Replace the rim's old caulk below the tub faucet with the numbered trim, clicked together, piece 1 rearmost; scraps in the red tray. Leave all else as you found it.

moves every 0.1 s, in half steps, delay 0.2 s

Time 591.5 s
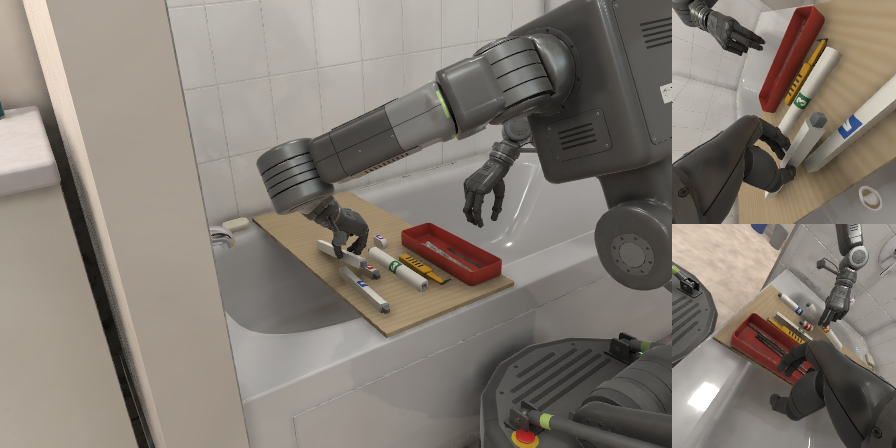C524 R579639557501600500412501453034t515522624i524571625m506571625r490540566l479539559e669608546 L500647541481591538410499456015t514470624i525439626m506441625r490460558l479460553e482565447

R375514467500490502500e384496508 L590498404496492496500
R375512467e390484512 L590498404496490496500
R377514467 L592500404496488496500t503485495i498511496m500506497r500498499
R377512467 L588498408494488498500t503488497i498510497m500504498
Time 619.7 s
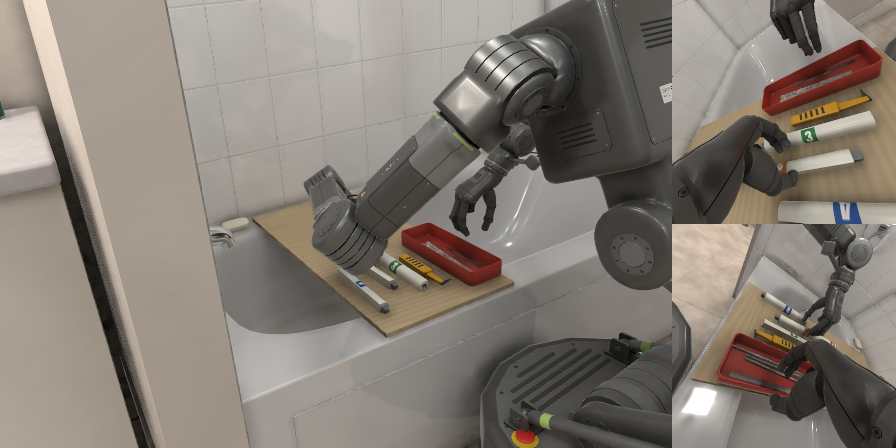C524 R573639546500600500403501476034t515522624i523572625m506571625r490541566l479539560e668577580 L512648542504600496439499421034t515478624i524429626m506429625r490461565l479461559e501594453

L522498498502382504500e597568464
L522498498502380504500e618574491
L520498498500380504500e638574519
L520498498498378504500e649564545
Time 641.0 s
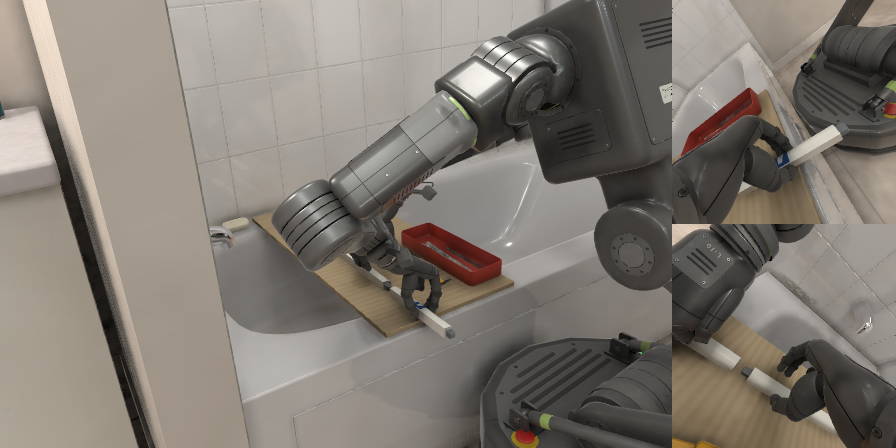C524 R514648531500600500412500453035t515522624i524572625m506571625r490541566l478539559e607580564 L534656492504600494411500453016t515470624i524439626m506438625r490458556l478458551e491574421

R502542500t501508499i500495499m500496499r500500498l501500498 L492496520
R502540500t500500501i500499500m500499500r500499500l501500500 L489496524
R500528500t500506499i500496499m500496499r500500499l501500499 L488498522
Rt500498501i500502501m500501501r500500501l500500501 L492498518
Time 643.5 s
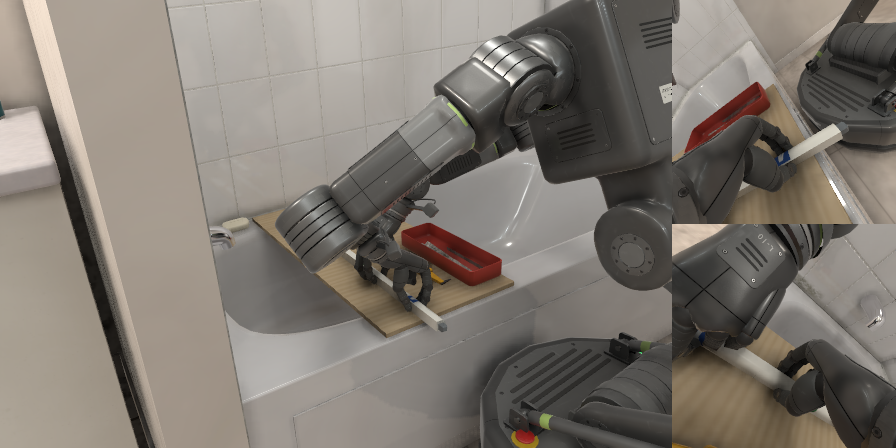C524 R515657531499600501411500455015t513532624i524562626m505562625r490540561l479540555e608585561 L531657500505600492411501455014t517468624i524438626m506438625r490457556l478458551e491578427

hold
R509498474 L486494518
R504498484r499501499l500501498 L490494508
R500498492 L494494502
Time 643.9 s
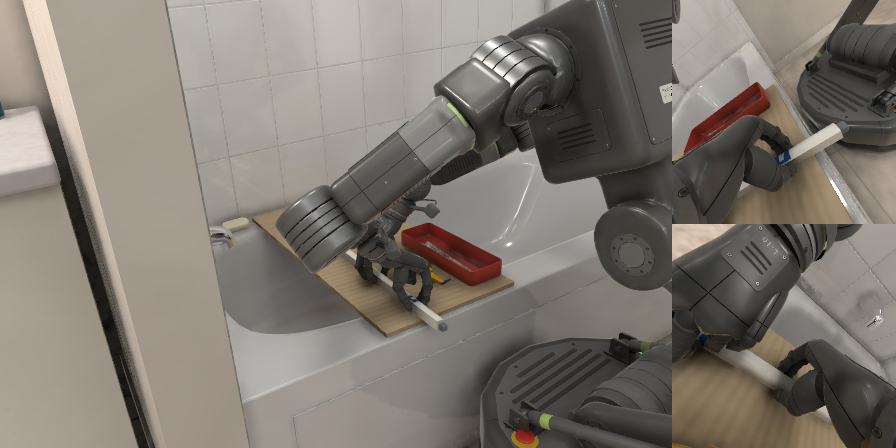C524 R515657531499600502411500455015t512532624i523562626m505562625r491541558l479540553e608585561 L531657500505599491411501455014t518468624i525438626m506438625r490457556l478458551e491578427

R498498498 L498494496
R500498500r500501499 L500496496
hold
hold
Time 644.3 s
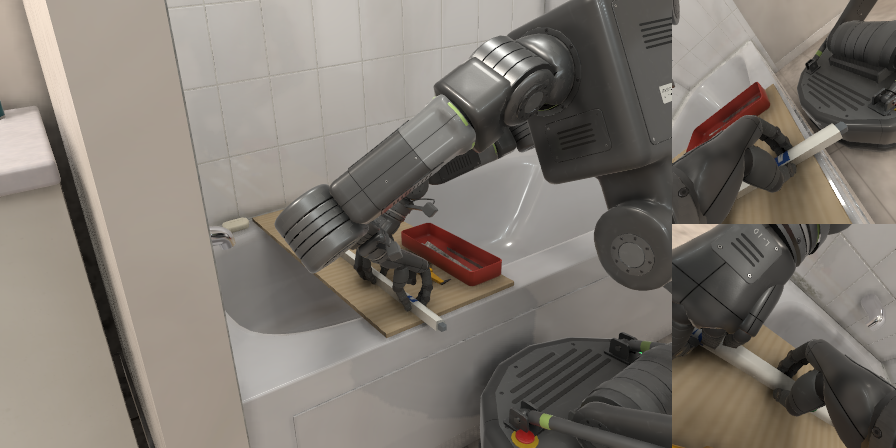C524 R514657531500600500411500454015t514532624i524562626m506562625r490542557l478542551e607585560 L531656499504600493411501454014t516468624i524438626m505438625r490457556l478458551e491577426

R502498498t505539480i496478491m499480490 Lt507453471i495529486m500525486
R502496498t501515495i499492497m500493497 Lt506459478i496525489m500521489
Rt500499500i500501500m501500500 Lt505465483i496522491m500518491
R502494500m502501500 Lt505471488i497519493m502515493
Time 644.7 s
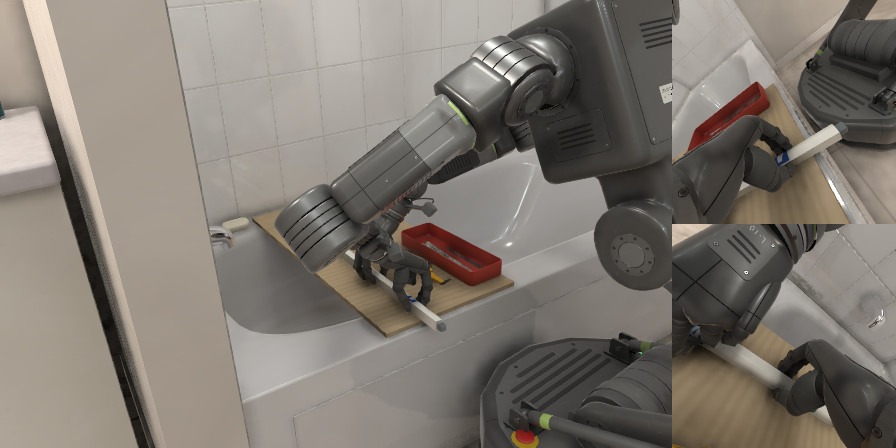C524 R514657531500600500411500454015t514532624i524562626m505562625r490542556l478542551e607585560 L531656499504600494411500454015t516468624i524438626m505438625r490457556l478458551e491577425

Rt501499500i500502500m501502500e494492502 Lt506474490i499517494m504514494
R502492500t501499500i500502500m500502500 L500496500t505476491i500516494m501512494
R502484500t501495499i500505499m500505499r500499502l500499501 Lt503477492i499515495m500511495
R502470500t500492500i499509499m500509499 Lt503478492i498514495
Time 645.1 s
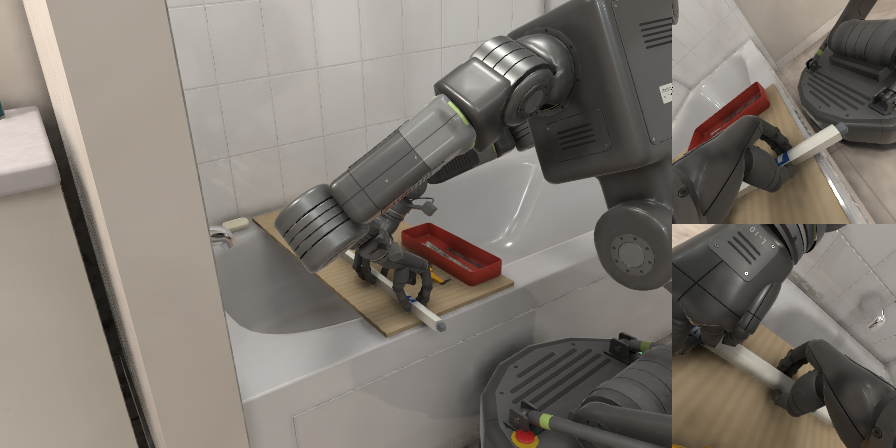C524 R514656531500600500411500453021t514529624i525564626m505564626r490542556l478542551e607584560 L530656499504600494411500454015t516469624i523438626m506438625r490457556l478458551e491577425

R504444500t500494500i499507499m501507499r500499506l500499504 Lt503478493i497513496m499510496
R510422502i499502500m501502500r500499504l500499503 Lt503479493i497512496m499509496
R532420507l501499506 L502492500
R562434513r500500502l500500503 L500486506500502500500t503479493m500509497
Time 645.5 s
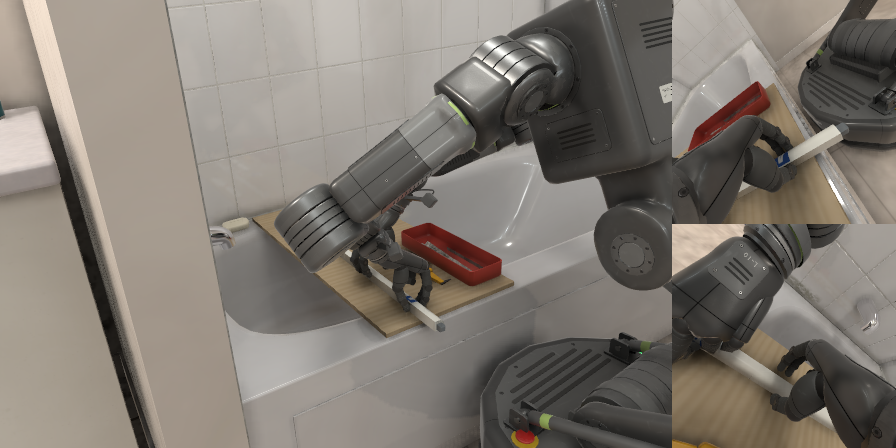C524 R514650531500600500412500453036t515522624i524573625m506573625r490541560l478540553e607582563 L530656499504600494411500453016t516470624i524439626m506438625r490457556l478458551e491577425

R598462520500498500500r500500502l500500503e581484562 L491486524
R625480527r500500502l500500502e607488562 L481488546500504500500
R647496531500498498500r500500502l501499502 L468494571500506502500
R653498531r500500502l501500501 L460496589500506502500
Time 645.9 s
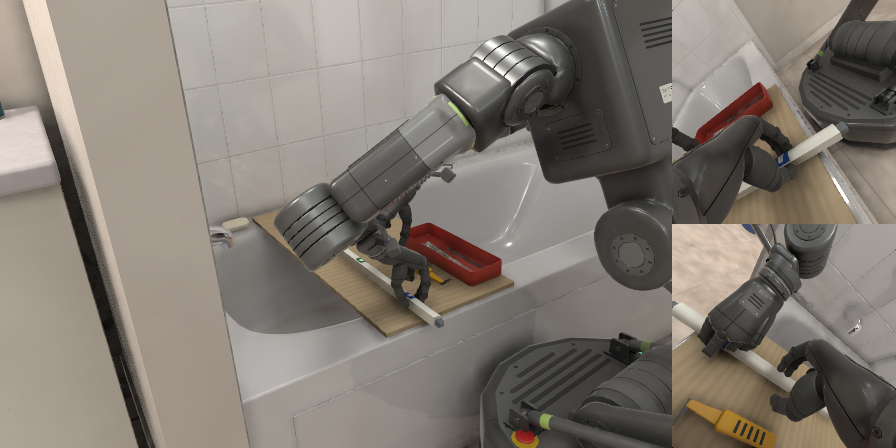C524 R524639533499600500412499453035t515522624i523571625m507571625r490541563l478540557e616577573 L530655500504600494411500454016t516470624i524438626m506438625r490457556l478458551e491577426

R643500529r500500502l501500501 L462500589500506500500t503480493i498512496m499508496
R622500525 L468504573500504500500t502485495i499509497m499506497e502520574
R590500516 L479508550500504500500t500495499i500503499m500502499
R558500511 L487508528t499500500i500499500m501499500
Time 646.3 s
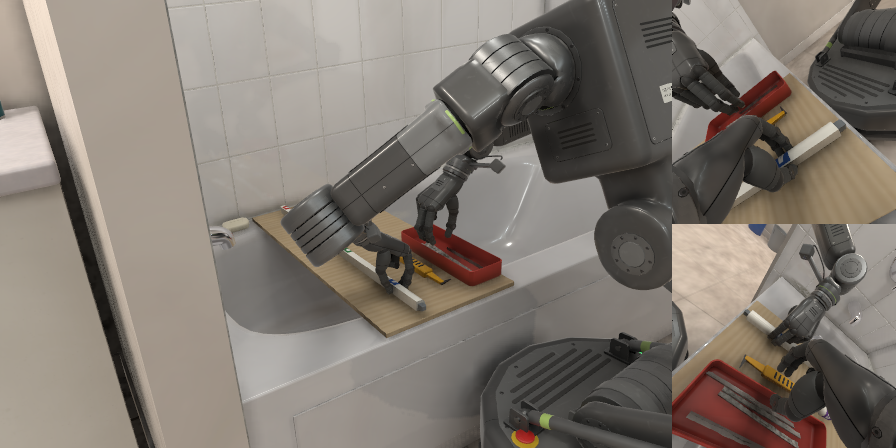C524 R554639540499600501412500453035t515522624i523571625m507571625r490541565l479539560e642576582 L522655517503600493409500458016t518470624i524438626m506439625r490457556l478458551e491582439

R528498505 Lt499501500m501498500
Lt499501500i499499500m500498500
Lt499502500i499498500m500497500
Lt499505499i500493499m500494500r500501501l500501501
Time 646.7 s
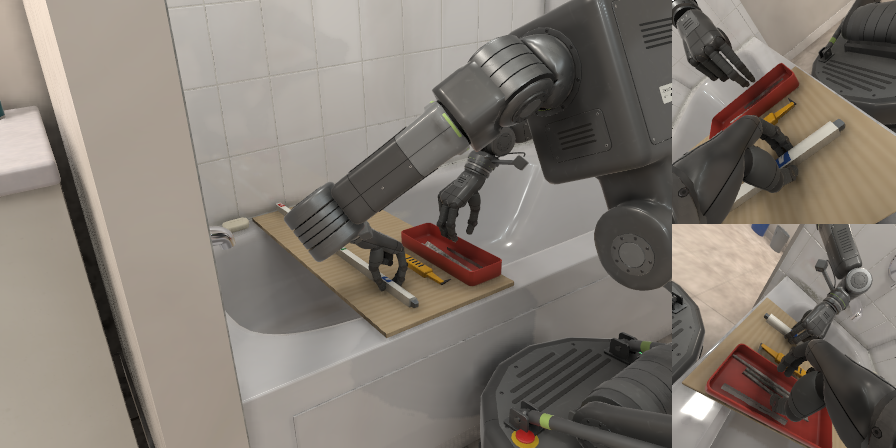C524 R564639541500600500412500452035t515522624i523571625m507571625r490541566l479539560e655574583 L520656522503600493409500459020t518472625i524436626m507437625r490457556l478458551e492584446

L500496500t499507500i500492499m500492500r500500503l500500503
R502498500 L500492500t499504500r500502506l500501504
L502480500t499501500i500498500m500497500r500501503l501502506
L502468500r500503504
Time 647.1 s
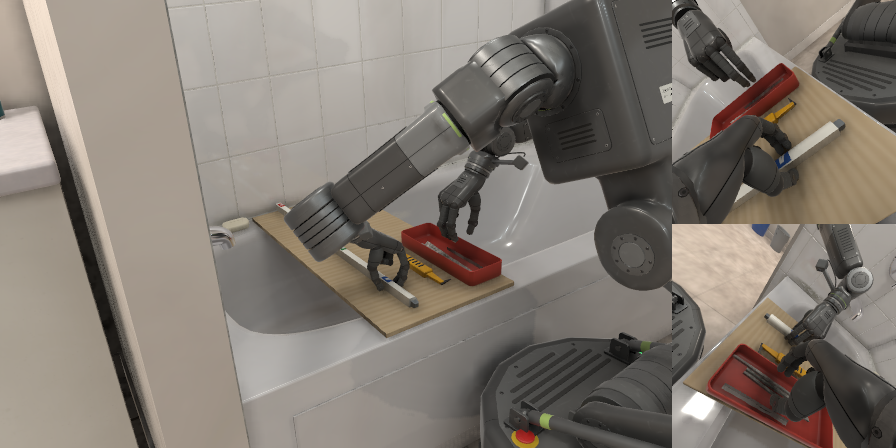C524 R564639541500600500412500452035t515522624i523571625m507571625r490541566l479539560e655574583 L520656522503600493409500459033t516478624i524429626m507430625r490457558l478458553e492584446

L500458504502498500500r500502504l500501502
L500456510502494502500t499500500l500500502
L501468530502490502500
L503484556504488502500r500499501
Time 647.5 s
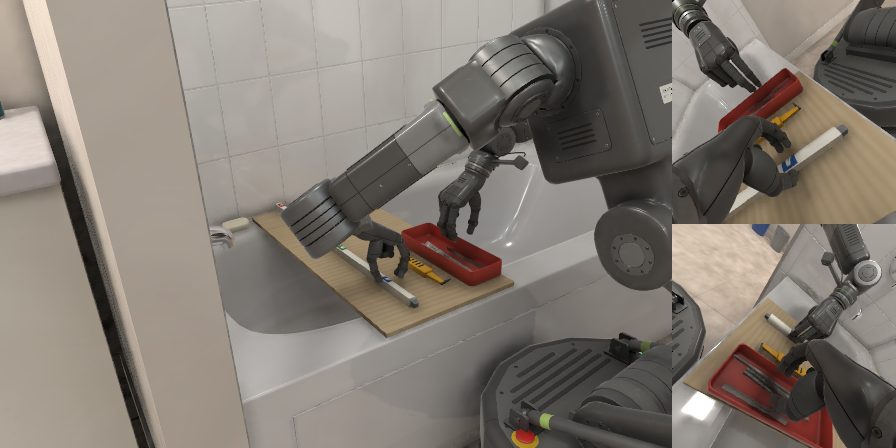C524 R564639541500600500412500452035t515522624i523571625m507571625r490541566l479539560e655574583 L520650523503600494409500458034t516478624i524428626m507428625r490461564l478460558e490582445

L502494588506490502500r500499501
L502498610508494504500r500499501l501501501
L503496624508498504500
L503498628506500504500e533504623
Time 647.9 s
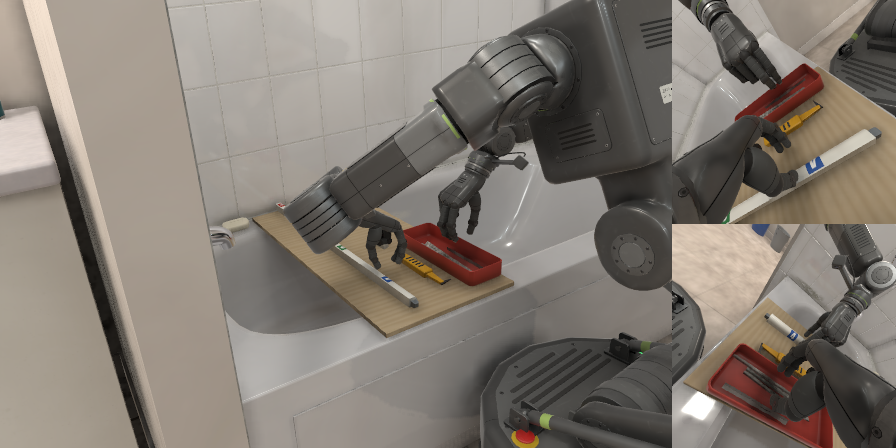C524 R564639541500600500412500452035t515522624i523571625m507571625r490541566l479539560e655574583 L520648535502600497412500452034t515478624i524428626m507428625r490460565l478460559e491583451

L501496630
L501496628
L502498610
L500498588
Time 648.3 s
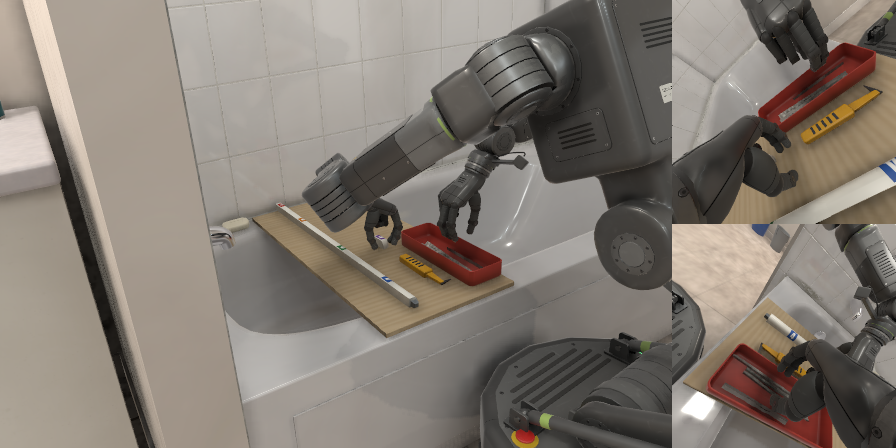C524 R564639542500600500412500452035t515522624i523571625m507571625r490541566l479539560e655574583 L520648560501600499412500452034t515478624i524428626m507428625r490460566l479461560e497584473

L501498560
L501496534
hold
hold
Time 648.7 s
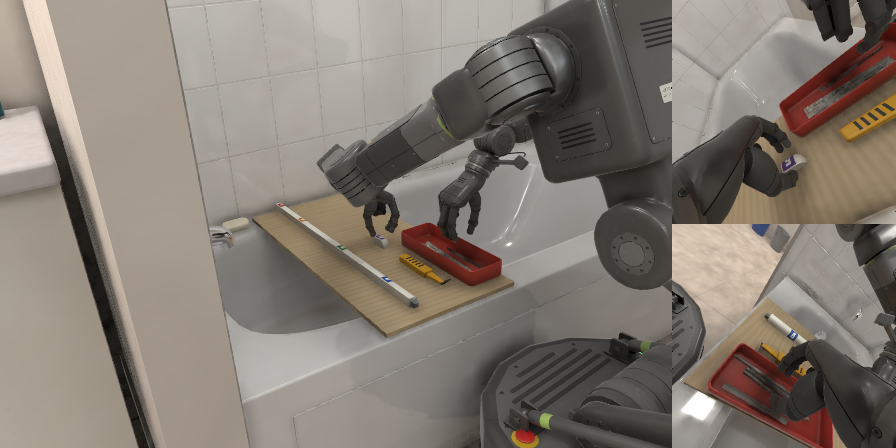C524 R564639542500600500412500452035t515522624i523571625m507571625r490541566l479539560e655574583 L521648575501600499412500452034t515478624i524428626m507428625r490460566l479461560e507581492

L500498498
hold
hold
L500504500500496500500
L500514502500492500500t500498500i500504500m500503500
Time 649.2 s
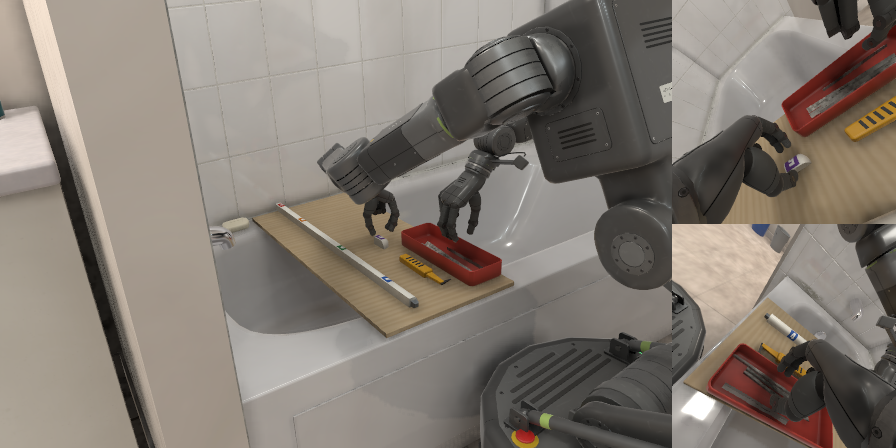C524 R564639541500600500412500452035t515522624i523571625m507571625r490541566l479539560e655574583 L520648576500600500412500452034t515478624i524428626m507428625r490460566l479461560e508581494

L500532502500492500500t500495500i500506500m500505500
L502542502500494502500i500506500
L502538500t500496500i500506500m500505500
L502526498502498500500t500496500i500506500m500505500
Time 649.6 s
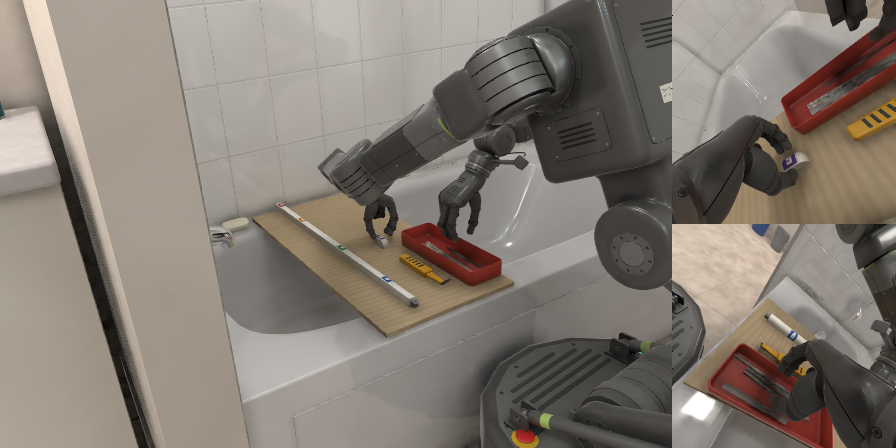C524 R564639542500600500412500452035t515522624i523571625m507571625r490541566l479539560e655574583 L520652577500600500414500448027t515475624i524433626m507432625r490460566l479461560e509582494

L500510498t500496500i500506500m500505500
Lt500499500i500502500m500505500
Li500502500m500501500
Lt501492498i499505498m499503498r500500499l500500499
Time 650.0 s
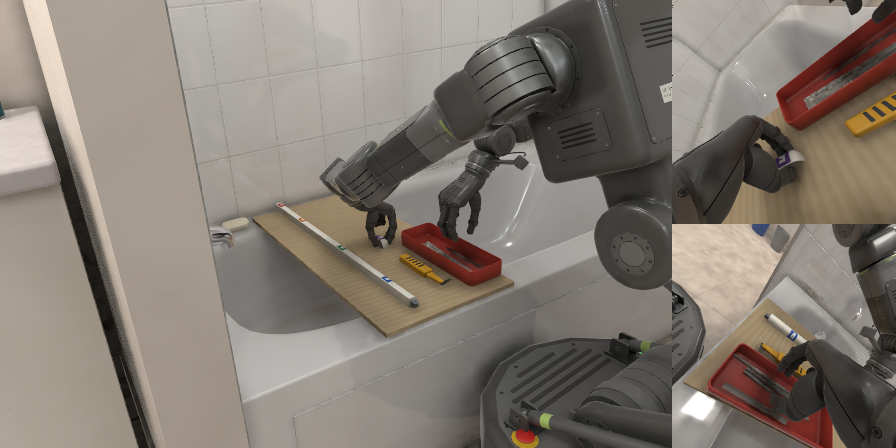C524 R564639542500600500412500452035t515522624i523571625m507571625r490541566l479539560e655574583 L520657577500600500415500447019t515472624i524438626m507437625r490460566l479461560e512583496

Lt501484496i498508497m499505497r500500497l500500497
Lt502480494i498510496m499508496l501500497
L500494496m500507497r500500497
L500486498i499510497m500508497r500500497l501499497
L500476498
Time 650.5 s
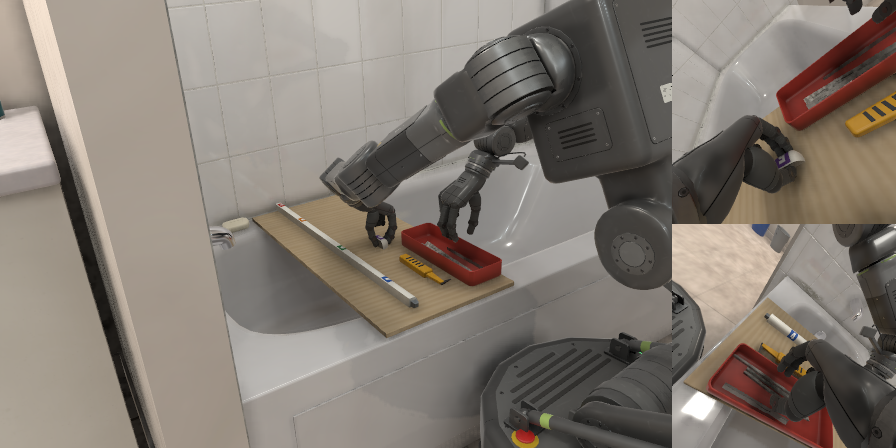C524 R564639542500600500412500452035t515522624i523571625m507571625r490541566l479539560e655574583 L520657577500600500415500447017t515471624i523440625m506438625r490460563l479461557e513584496

L500470498r500500497l500500498
L500478498r500500497l500500498
L500488498
hold
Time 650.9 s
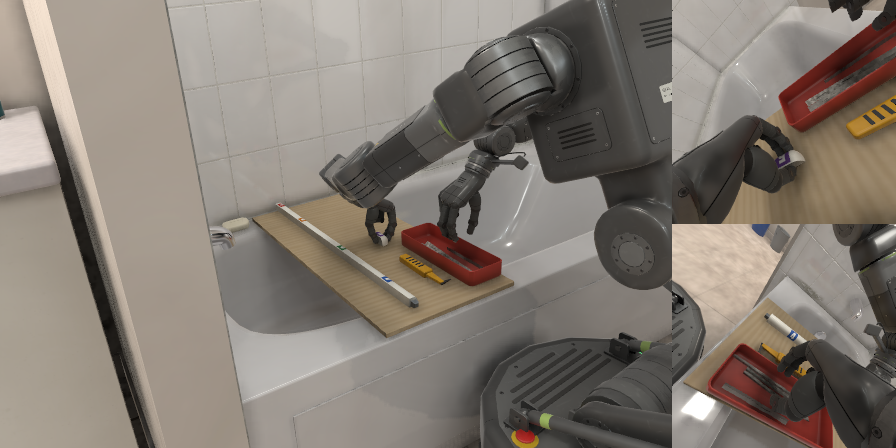C524 R564639542500600500412500452035t515522624i523571625m507571625r490541566l479539560e655574583 L520654577500600500415500447016t515471624i524440626m506438625r490460561l479460555e511583494

L502496498r500499498l500499498
hold
L502496492
L504496482r499499499l500499499
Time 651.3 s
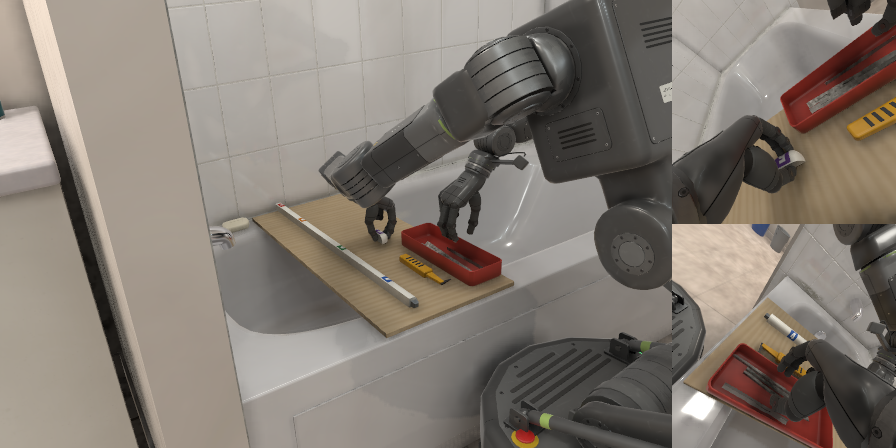C524 R564639542500600500412500452035t515522624i523571625m507571625r490541566l479539560e655574583 L520653577500600500415500447016t515471624i524440626m506438625r490460558l479460553e510583494

L507492462e471506461
L509488440500502500500
L516484414r500498499
L520484392500504500500
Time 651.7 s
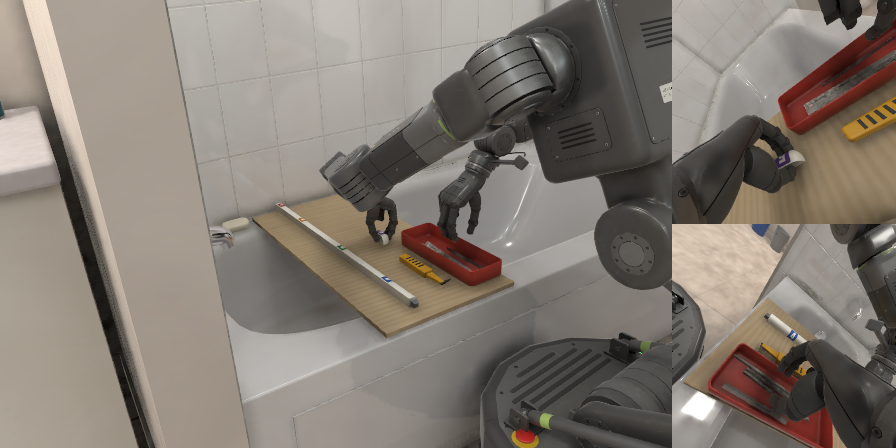C524 R564639542500600500412500452035t515522624i523571625m507571625r490541566l479539560e655574583 L521652574500600500415500447016t515471624i524440626m506438625r490459556l478459551e507584490

L523482380
L523482376498504500500
R498498498 L525482376498504498500
R492500498 L525484376e468482393
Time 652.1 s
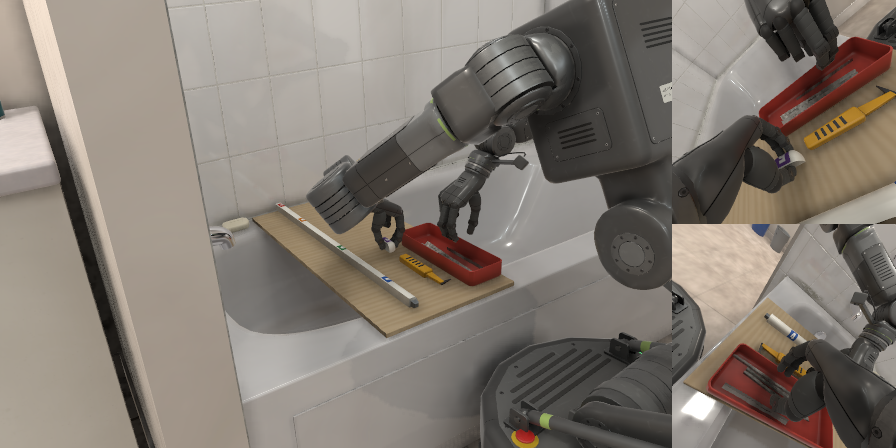C524 R564639541500600500412500452035t515522624i523571625m507571625r490541566l479539560e655574583 L524649556499600501414500449016t515471624i524440626m506438625r490457556l478459551e498586471

R476502493 L525488378500502498500
R454506487500498500500 L523492376500502500500
R428510480e422512490 L523496378
R405514474e400516482 L523498378
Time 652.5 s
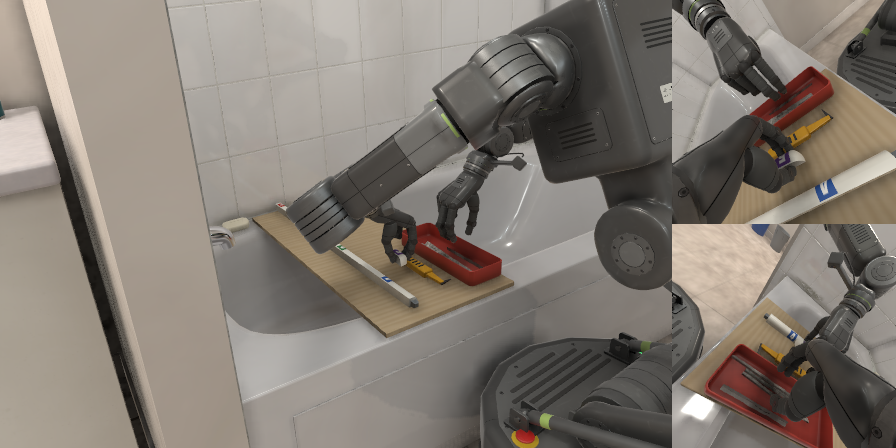C524 R562639541500600500412500452035t515522624i523571625m507571625r490541566l479539560e653574583 L528647533500600500413500451016t515471624i524440626m506438625r490457555l478459551e491583449

R389518470e387518472 L525500378
R383520467500498502500 L522500384
R383518469 L520504402
R385518470 L516514422
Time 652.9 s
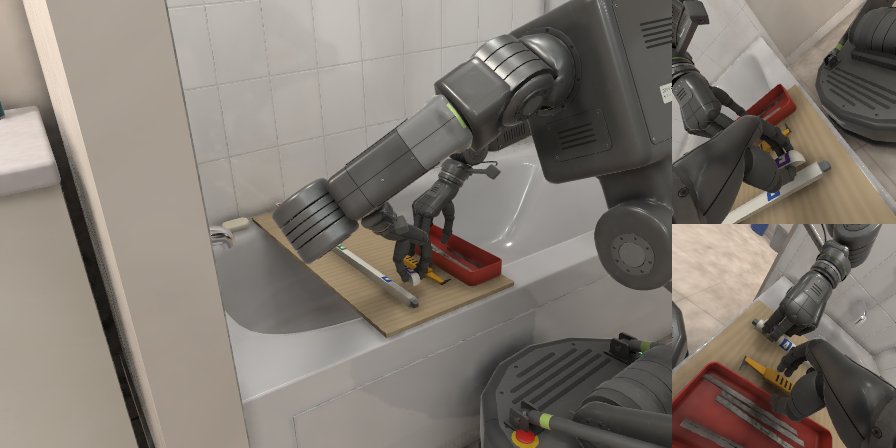C524 R546642537501600500412501452035t515522624i523571625m507571625r490541566l479539560e636577580 L532647509500600501413500451016t515471624i524440626m506438625r490457555l478459551e489576429

R397516472 L511530450
R414512478 L507544474
R440508485 L502546490
R464504491 L502536496
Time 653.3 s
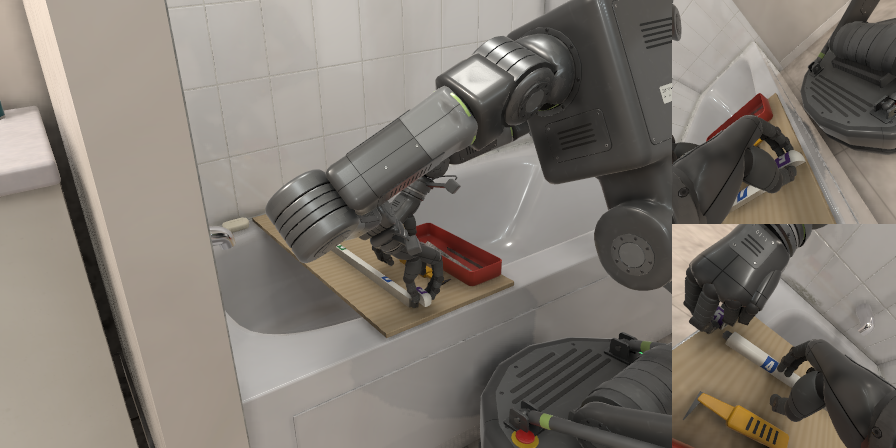C524 R524646531500600500413500451035t515522624i523571625m507571625r490541566l479539560e615580570 L535649494500600500413500451016t515471624i524440626m506438625r490457555l478459551e490570418

R486502496 L500520500
R496498500
hold
hold
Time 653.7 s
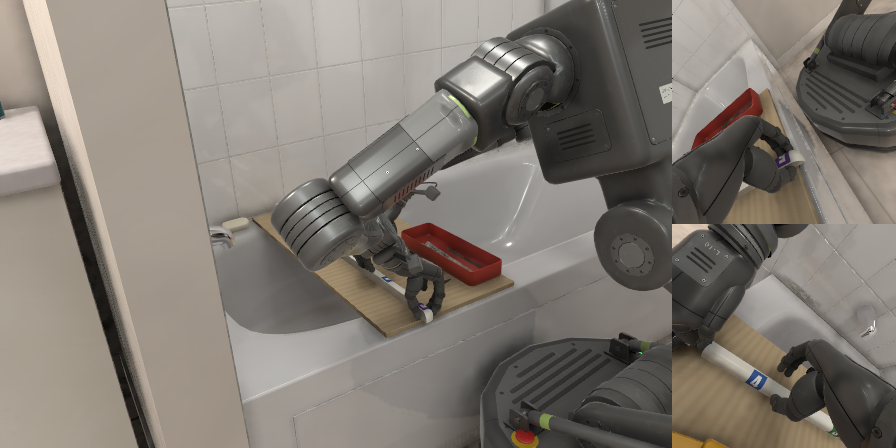C524 R515648529500600500413500451035t515522624i523571625m507571625r490541566l479539560e608581565 L535657492500600500413500451016t515471624i524440626m506438625r490457555l478459551e491573419

R504504500 L504496502500498500500
R506514502 L504492502500496500500
R506530502500502500500e498508492 L508492506500492500500
R504540502 L508494506500490500500
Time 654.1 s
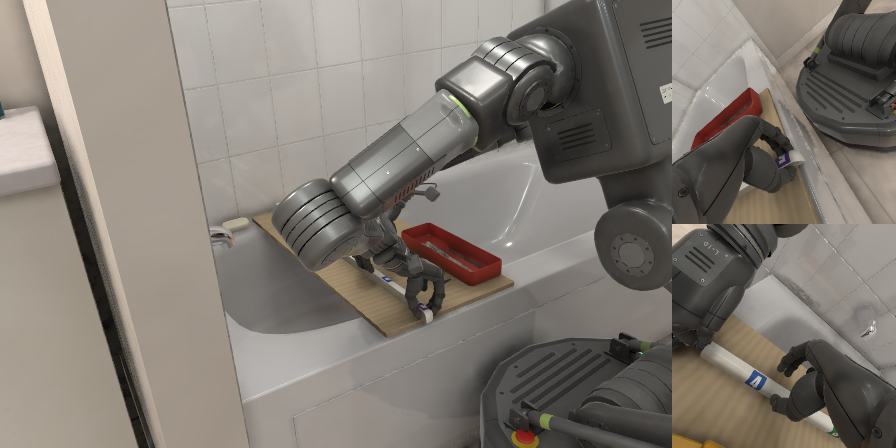C524 R515648529500600500413500451035t515522624i523571625m507571625r490541566l479539560e608581564 L536657493500600500413500451016t515471624i524440626m506439625r490457555l478459551e491573419

R504540500 L508500504
R502528500 L504504502
R502512500 L502504500
hold
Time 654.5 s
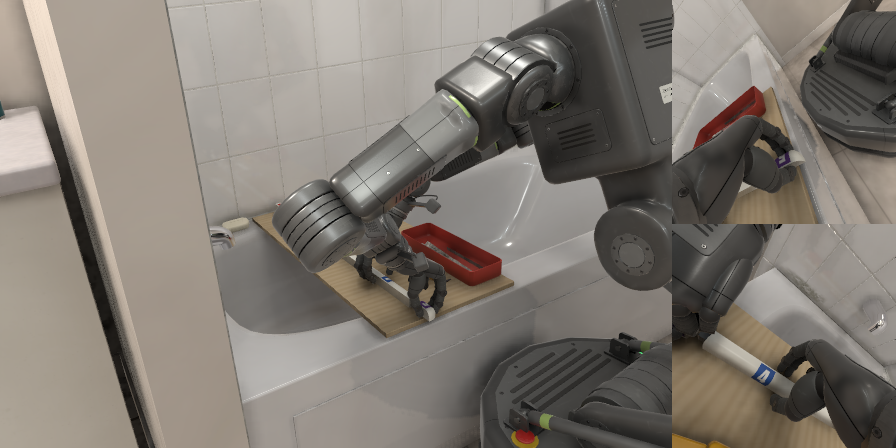C524 R516656530500600500413500452035t515522624i523571625m507571625r490541566l479539560e608583562 L537656494500600500416500446016t515471624i524440626m506439625r490457555l478459551e491573418

R502498500
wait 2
Li498510496m500507497
Rt501505500i500498500m500497500r500500499l500500499 L498500500
Rt500501500i500499500m500498500r500500501l500499500 L498500502
Rt500504500i500499500r500499500 L494500506
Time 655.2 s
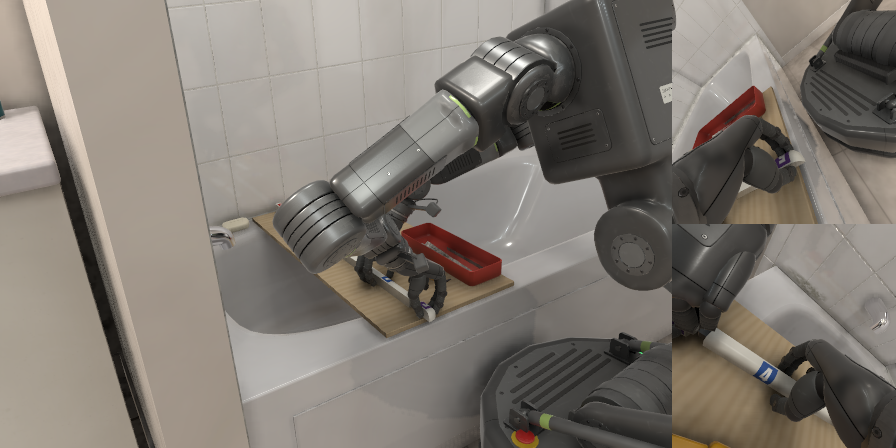C524 R516657530500600500412500452034t515522624i523571625m507571625r490541566l479539560e607584561 L537657494500600500416500446016t515471624i524440625m507439625r490457555l478459551e491573419

Rt501510498i500495499m500495498r500500498l500500498 L490498514
Rt500502500i500499500m500499500r499500500l500501500 L488498522
Rt500497501m500501501r500500501 L488498522
Rl500500501 L492498518
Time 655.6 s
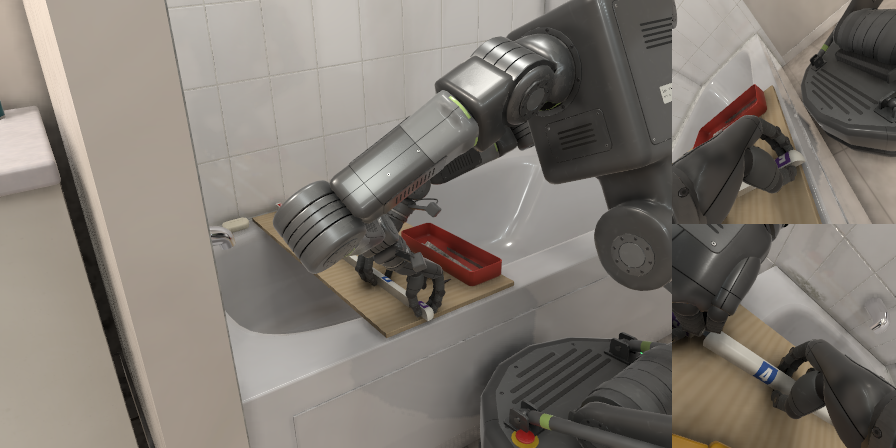C524 R516657530500600500412500452023t516530623i523567625m507567624r490540564l479539559e608584561 L535657495500600500416500446016t516471624i524440625m507438625r490457555l478459551e491574419

hold
L500500504
hold
hold
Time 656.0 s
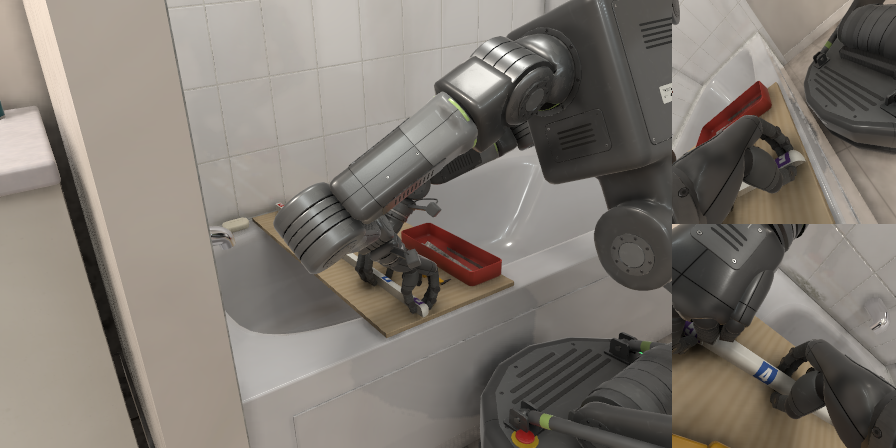C524 R516657530500600500412500452029t515525625i523569625m507569626r490540566l478539560e607584561 L534657498500600500416500446016t515471624i524440625m507438625r490457555l478459551e491575421

hold
Rt500507500i500496501m500494500 Lt503468487i496517494m499513495r500500501l500500501
Lt506453474i495525488m498521489
Ri500495500m500494500 Lt507450469i495528486m498523487
Rt500505500i500493500m500499500 Lt508450469i495529486m498524487
Rt500500499i500493499 Ll501500499
R502498498t502521493i499490496m499489495r500500499l500500499 L500500502i495529485m499525486r500500499
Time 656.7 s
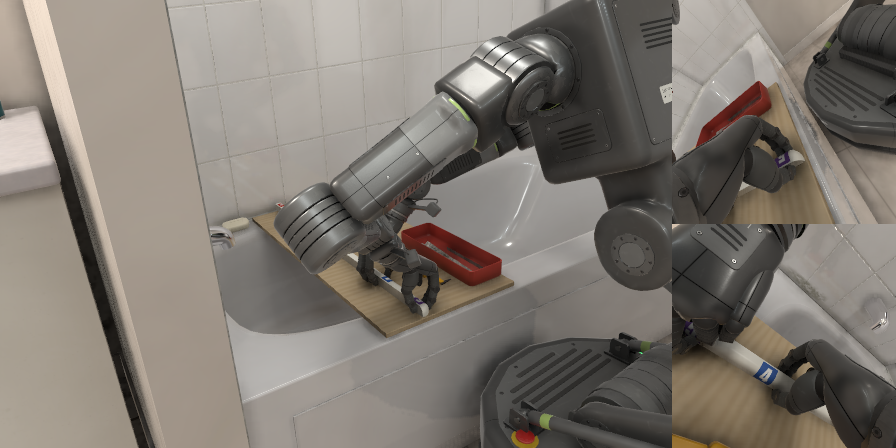C524 R516657530500600500412500452020t515530625i523565626m507565626r490540566l478539560e607584561 L534657498500600500415500447015t515470624i523440625m506439625r490457557l478458552e491575421

R506498492t505540480i497481491m499479489r500500497l501500497 L496500506
R508498486t508552467i496474487m498474485 L494500512
R512496478r500500497l501501497 L490500520
R517496472i497473488r500500497l501500498 L485498526
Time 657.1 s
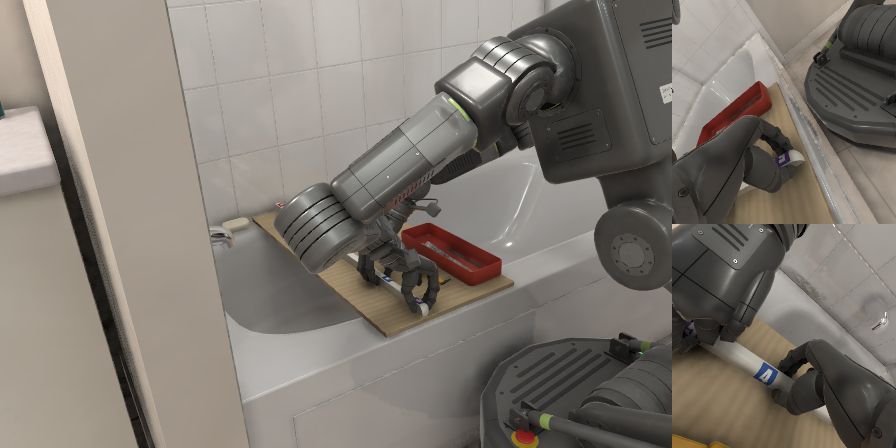C524 R516657530500600500412500452016t515531624i524562625m507563625r490540565l479539558e608584561 L534657498501600500415500447015t515470624i524440626m507439625r490457556l478459551e491575422

R517496468i499473487r500500497l500500498 L481498532
R517496464r500500497l500500498 L479498534
R515496462 L477498534i493528486
Rr500501497l500501498
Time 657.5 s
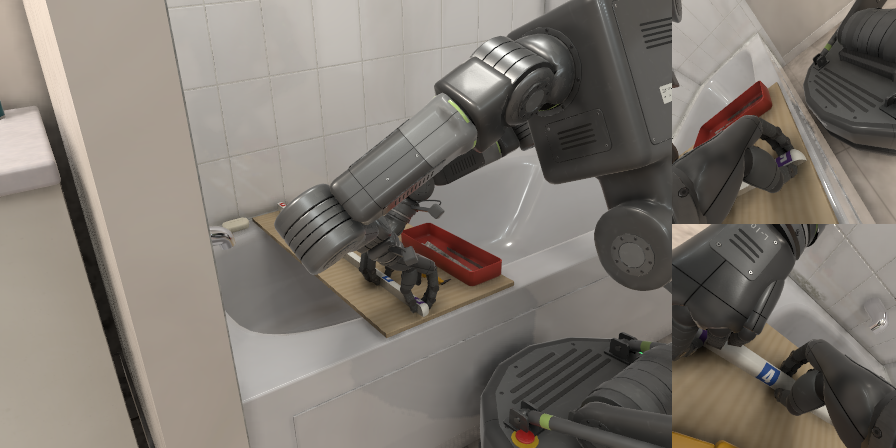C524 R517657529499600502412500453015t512533624i520563625m506563625r490540561l479539555e609585562 L534657499502600497415500447015t518470624i525440625m508439625r490457556l478459551e491576423

hold
R513498466 L479498528
R507498476r499501499l500501498 L486498518
R498496488 L494498506e496492496
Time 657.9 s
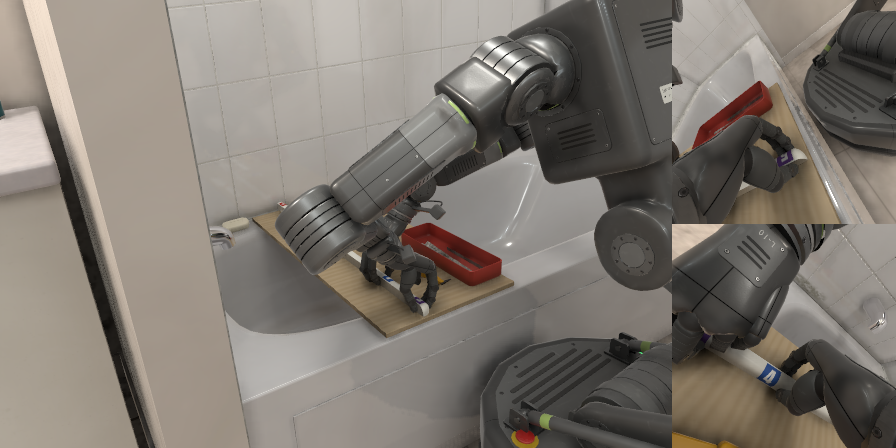C524 R517657529499600502412500453015t510533623i520563625m506563625r491541558l479540553e609585562 L534657500503600497415501448015t519470624i526440626m508439625r490457556l478459551e491577424

R494496498 L498498496
R494496504t512549468r500501499 L502500490
R496496504 L502500492
R498496504
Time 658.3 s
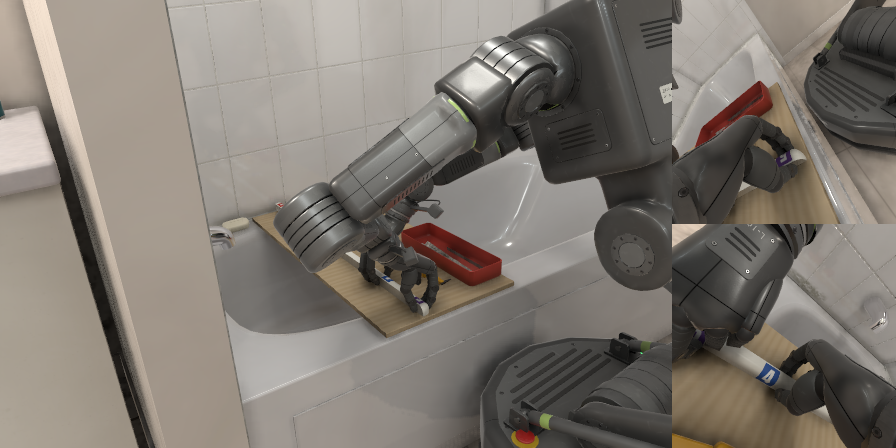C524 R516657529500600500412500453015t512533624i520563625m507563625r490541557l478541551e608585562 L534657499501600499415501447015t518470624i525440626m507439625r490457556l478459551e491575423

hold
hold
R500496502500500500500t504528488i500486495m498486494 L504498494t503471489i497515495m499514494
R500494502t499500500i500499500m500499500 L504498494500500502500t501500500i500501500m500501500
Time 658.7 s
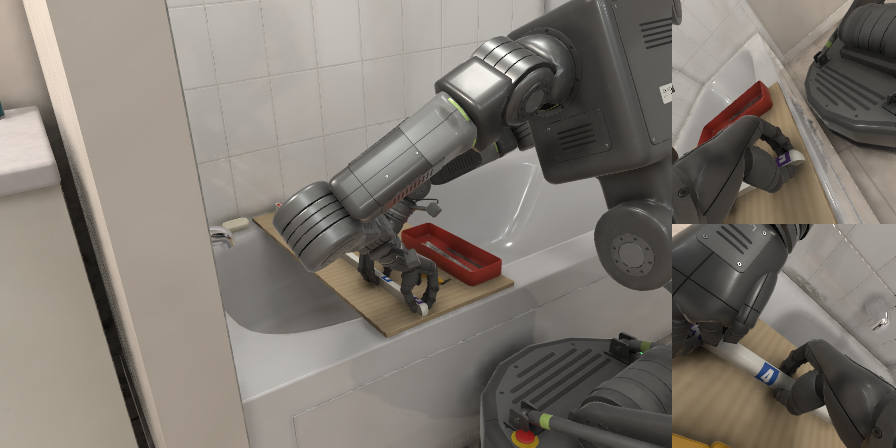C524 R516657529500600500413500451015t513533624i521563625m507563625r490542556l478541551e608584561 L534657499500600500415500447015t516470624i525440626m507439625r490457556l478459551e491575422

Rt500499500i500501500m500501500 Lt500501500i500499500m500499500
R500494504t500499500i499502500m500501500 L502498496t500501500i500498500m500499500
R500492504t500499499m500502499 L502496496498500500500t500501499i500498499m500498499
R500490502t500498500i499502500m500502500 Lt500500499m500499499
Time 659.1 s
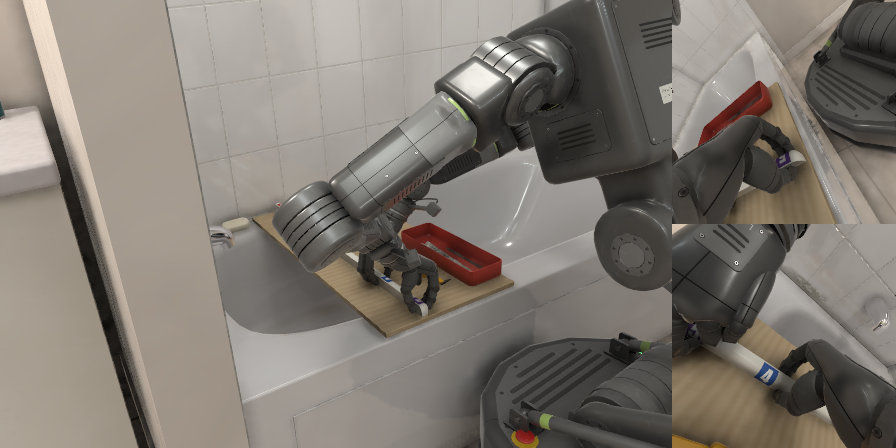C524 R516657529500600500413500451020t513530624i521565626m507565626r490542556l478541551e608584561 L534657498500600501416500446019t516473624i525439626m507437626r490457556l478459551e491575422

R502476500t501491500i500509500m500508500r500500503l500500502 L502488500t500505499i500492499m500493499r500501502l500501501
R504458498t501492500i502509500r500499504l500499503 L502478500t500508500i499489500m500489500r500503503l500502505
R508430500t501495500i502505500m499503500r500497505l501498506e505466532 L502462502t500507501m499492501r500502506
R518414502i502499500r500499506e513458542 L500454504500496500500t500503501r500501504
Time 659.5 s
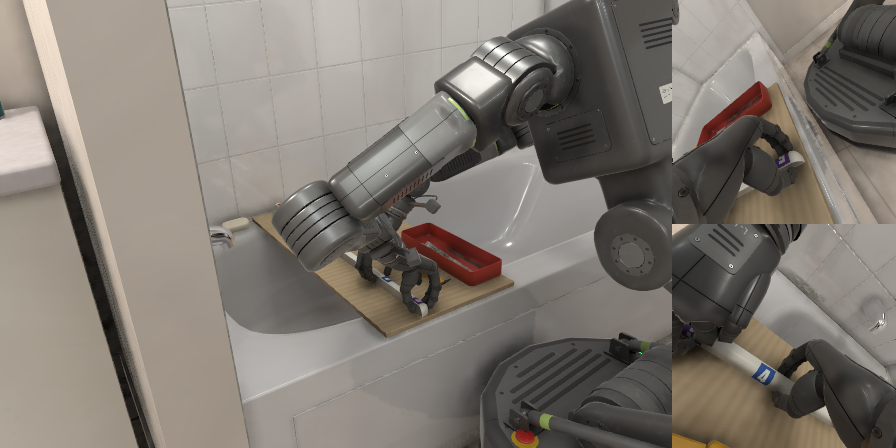C524 R516655530500600500413500451026t513527624i521568625m507568625r490542557l478541551e608584562 L534656498500600500416500446023t516474624i525436625m507435625r490457556l478459551e491574421

R546414511l500500503 L492458514500482498500
R576430520r500501503l500500502 L483474528498464498500r500500502l501500502
R609454528t501500500r500500502l500500502 L471490551496438496500
R631476533 L460496571496416496500r500500502
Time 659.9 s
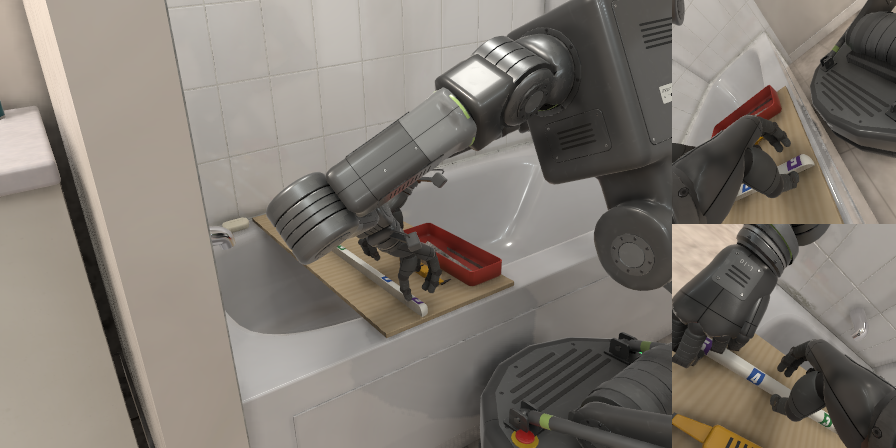C524 R521639531500600500413500452035t514522624i523572625m506571625r490540564l479540557e611577570 L533648500501600500419500441038t515480624i524426625m506427626r490460561l478461556e489571420

R643492535500504500500e633490551 L454498583498400494500r500500502l500500502e528550501
R647498535500508498500 L450498587500394492500r500500502e544574503
R649500535500520498500 L446498591502388492500r500500502l500500502
R649500535498534498500 L444498591502386492500
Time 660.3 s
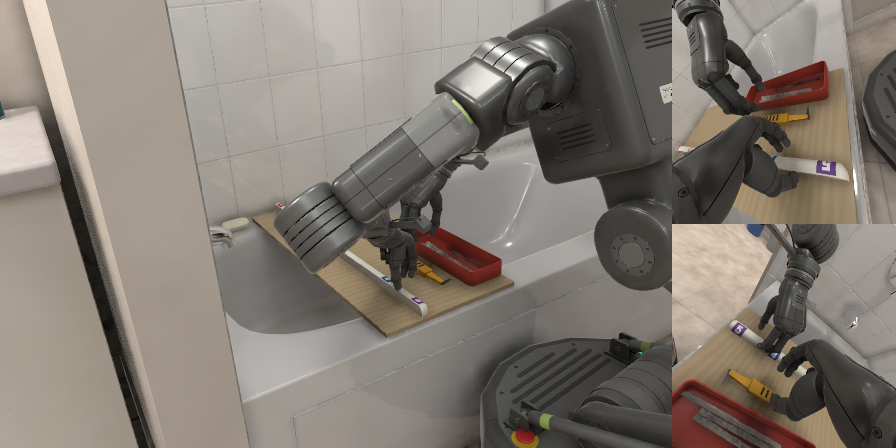C524 R545635537499600500412499453034t515522624i523571625m506571625r490540566l479540559e632575581 L525648513505600499462501408038t515480624i524426625m506427626r490460564l479461558e491575421

R649502537498550500500 L444498593504382494500r500500501
R643500537500558500500 L444498593504382494500
R621500531500554500500 L446498593506382496500
R596498522500544498500 L446498593506382496500e609590628
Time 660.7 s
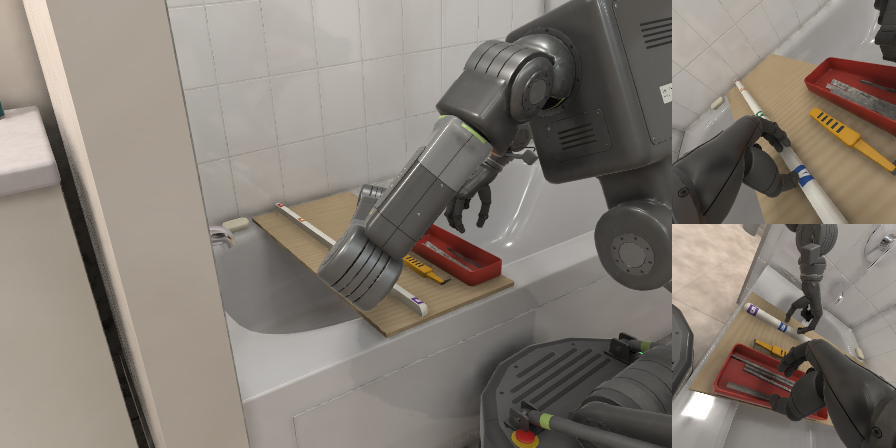C524 R569635543500600500404499471034t515522624i523571625m506571625r490540566l479540559e663574583 L517648528510599504524502403038t515480624i524426625m506427626r490460566l479461560e504593425

R558500513500528498500 L448498591508384498500e603566646
R530500507500514498500 L448500593508384500500e583534662
R510500502 L452500593508384502500e544496675
L450496593508386504500e528466685
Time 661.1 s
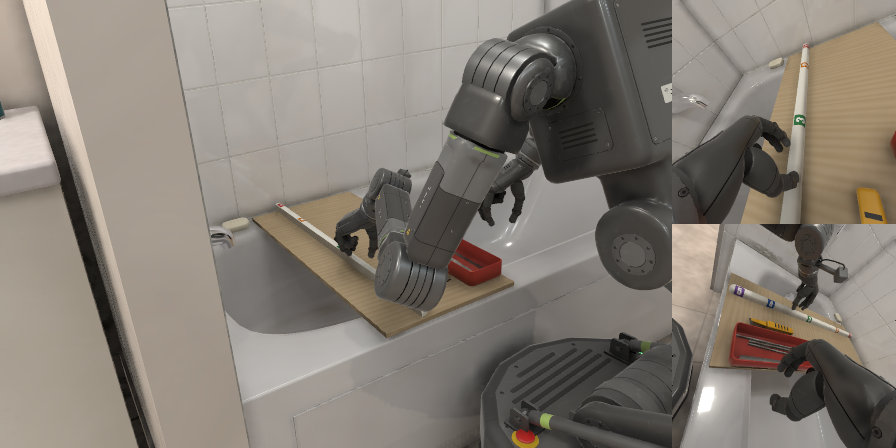C524 R589635548500600500400500502034t515522624i523571625m506571625r490540566l479540559e685572576 L504648548505598517589503455038t515480624i524426625m506427626r490460566l479461560e523611446

L454494587508394506500e532448679
L464496575506410504500e535434663
L475496555504434504500e515430626
L481494536504454504500e500436590
